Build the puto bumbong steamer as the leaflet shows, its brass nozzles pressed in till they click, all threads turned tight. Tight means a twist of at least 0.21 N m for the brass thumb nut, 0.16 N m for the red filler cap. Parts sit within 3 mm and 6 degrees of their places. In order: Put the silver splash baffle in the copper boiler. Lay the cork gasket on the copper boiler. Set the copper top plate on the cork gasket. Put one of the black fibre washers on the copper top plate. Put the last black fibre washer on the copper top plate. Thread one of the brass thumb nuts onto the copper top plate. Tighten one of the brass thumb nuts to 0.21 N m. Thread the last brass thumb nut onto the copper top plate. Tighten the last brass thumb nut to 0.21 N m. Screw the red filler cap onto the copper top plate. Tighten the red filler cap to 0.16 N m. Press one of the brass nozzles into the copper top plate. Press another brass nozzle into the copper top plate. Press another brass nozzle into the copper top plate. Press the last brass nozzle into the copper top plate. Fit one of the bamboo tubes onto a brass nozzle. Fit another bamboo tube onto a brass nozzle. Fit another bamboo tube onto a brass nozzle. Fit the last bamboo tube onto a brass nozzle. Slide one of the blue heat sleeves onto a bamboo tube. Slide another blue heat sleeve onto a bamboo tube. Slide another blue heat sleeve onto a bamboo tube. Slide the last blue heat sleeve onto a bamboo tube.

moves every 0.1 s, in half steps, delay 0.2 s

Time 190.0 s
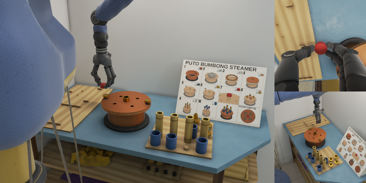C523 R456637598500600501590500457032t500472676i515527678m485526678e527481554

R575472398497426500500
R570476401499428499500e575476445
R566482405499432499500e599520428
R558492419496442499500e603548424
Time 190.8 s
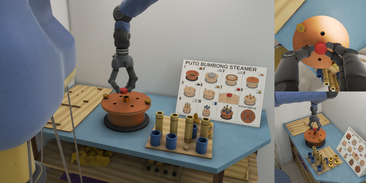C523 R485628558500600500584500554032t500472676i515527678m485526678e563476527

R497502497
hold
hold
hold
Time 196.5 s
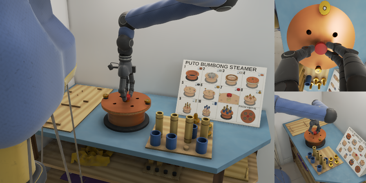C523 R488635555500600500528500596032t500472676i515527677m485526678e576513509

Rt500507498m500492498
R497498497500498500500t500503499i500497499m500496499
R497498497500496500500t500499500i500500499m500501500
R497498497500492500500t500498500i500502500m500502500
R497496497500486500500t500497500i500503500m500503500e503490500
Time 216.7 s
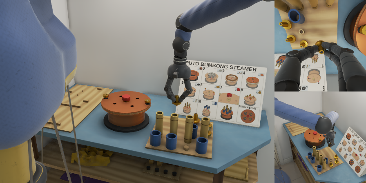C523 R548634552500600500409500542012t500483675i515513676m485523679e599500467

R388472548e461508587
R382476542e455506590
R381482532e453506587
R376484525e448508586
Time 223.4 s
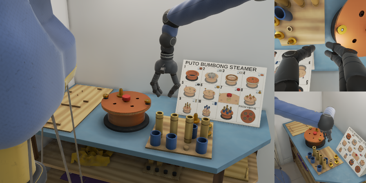C523 R535631556499600503407498538031t500473677i515526678m485526678e596501476

R608534473499498499500
R594536474497498497500
R575534480
R549530486499498499500
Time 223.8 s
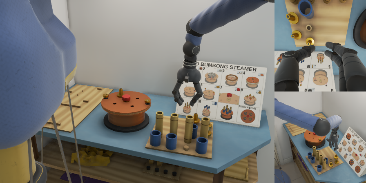C523 R564641548499600501407499536031t500473677i515526678m485526678e600500462

R527524489
R510512496
R500500497501500499500
R497496497
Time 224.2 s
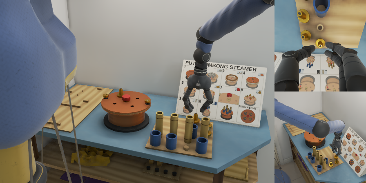C523 R575648546499600499406500535031t500473677i515526678m485526678e601502459

hold
R499500499
R500510500
R500522500e495506520
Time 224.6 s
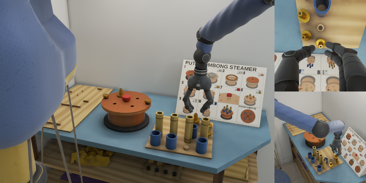C523 R575648546500600500406500534031t500473677i515526678m485526678e601502459

R499532499
R497534500
R497530497
R499520499
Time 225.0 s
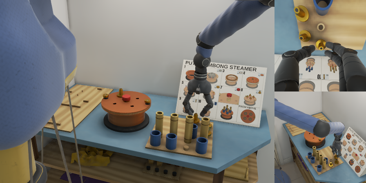C523 R575654546500600500406500535031t500473677i515526678m485526678e600503462

R499508499
hold
hold
hold
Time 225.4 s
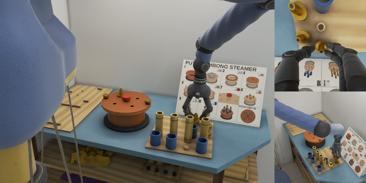C523 R575658546500600500406500535031t500473677i515526678m485526678e599505464

hold
Rt500505500i500494500m500495500
hold
Rt500505500i500494500m500495500
Rt500505500i500500499m500499500
Rt500505500i500501499m500501500
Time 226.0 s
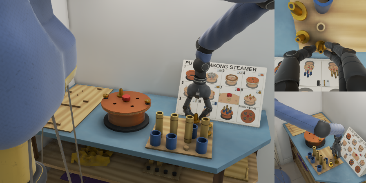C523 R575658546500600500406500534023t500477677i515523679m485522678e599505464

Rt500505500m500501500
Rt500504499i500495499m500495499
Rt500514494i500486496m500486496
Rt500523488i500478492m500478492
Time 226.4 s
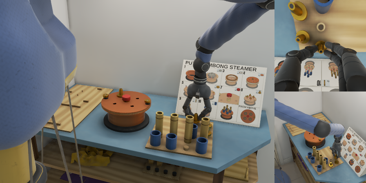C523 R575658546500600500406500535020t500481677i515524678m485523679e599505464

Rt500526486i500476490m500476490
R499488499
R499472499
R493460496501498499500
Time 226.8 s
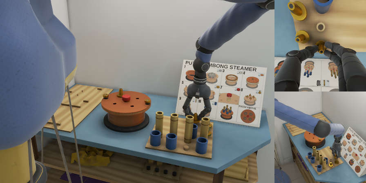C523 R575658546500600500406500534018t500483676i515523679m485522679e599505464

R487460493501494499500
R466458484500484500500
R436452475499472501500
R412446468500460500500
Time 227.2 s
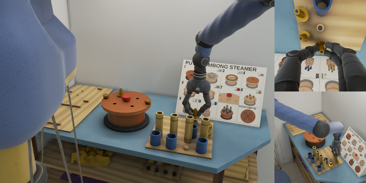C523 R574652546500600501405500533018t500483676i515523679m485522679e600503460

R395444466499452499500e501486501
R386448469497448500500e496486521
R381452474499446501500
R378456480499444501500
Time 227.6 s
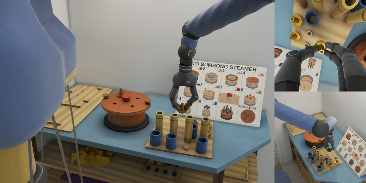C523 R556641539501600501400501504018t500483676i515523679m485522679e601500458

R378458489497444500500
R374460499497442500500e476502580
R376464506499442501500e468496591
R372466513499442501500i500486495
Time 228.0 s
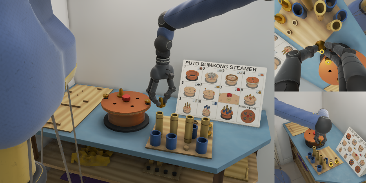C523 R530631535501600501407501462017t500483676i515523678m485523679e599500468

R373470520499442501500
R375478527499444501500e438506615
R379486534500444500500e431504616
R389498538500448500500e429506606
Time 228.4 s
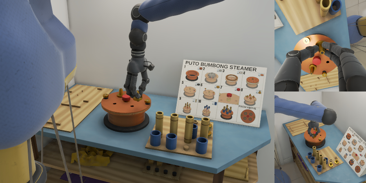C523 R499624539500600500437500422012t500484675i515514675m485524679e589500491

R405512536499456501500
R433524527499470501500
R464532515501484501500
R485524505501492501500
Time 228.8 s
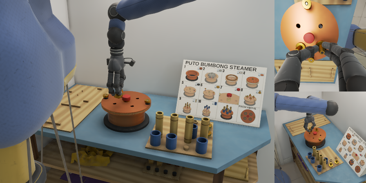C523 R477625548500600500469500405012t500484675i515514675m485524679e573501516

R494510497
hold
hold
hold
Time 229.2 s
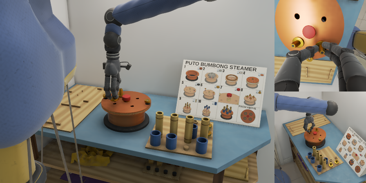C523 R474630549500600500474500403012t500484675i515514675m485524679e568505521

R501500501494500503500
R504502501492500506500
R504504501493500504500
R501504501
R499504499
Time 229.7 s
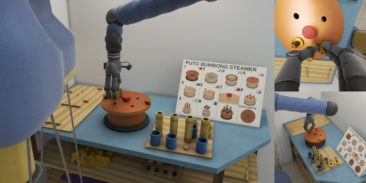C523 R474631549498600496474496403012t500484675i515514675m485524679e570506520

R497504497
R497506497
R497506497
R499506499
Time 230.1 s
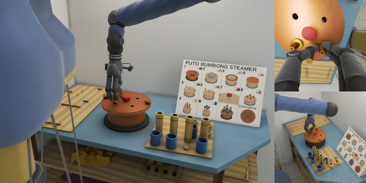C523 R475632550497600495474494404012t500484675i515514675m485524679e570507519

R499508499
R499512499
R499518499
R499522499
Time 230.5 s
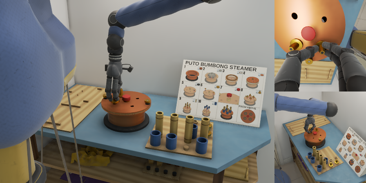C523 R475633550497600495474495404012t500484675i515514675m485524679e570507519

R499526499
R498530496
R498532496
hold
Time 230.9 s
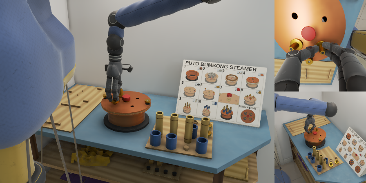C523 R475634550497600495474495404012t500485674i515515674m485525679e569508520

R497532494
hold
hold
R498522496
R498512496e504500496
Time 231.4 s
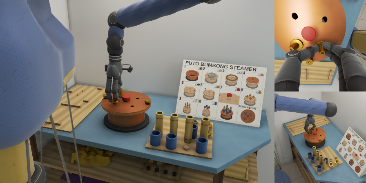C523 R475634550497600495474495404012t500485674i515515674m485525679e569508520

R497502494
R496492496
R497482497
R498476496
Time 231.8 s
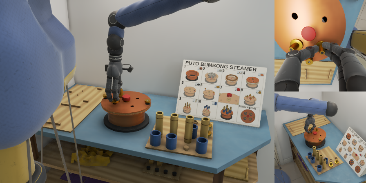C523 R475633550497600495474494404012t500484675i515514674m485524679e569507520

R497482494
hold
hold
hold
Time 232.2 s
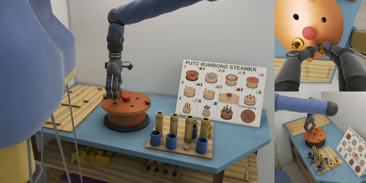C523 R475630549497600495474495404012t500484675i515514675m485524679e570505519

hold
R496504499506500508500
R494510497507500515500
R500508494506500511500
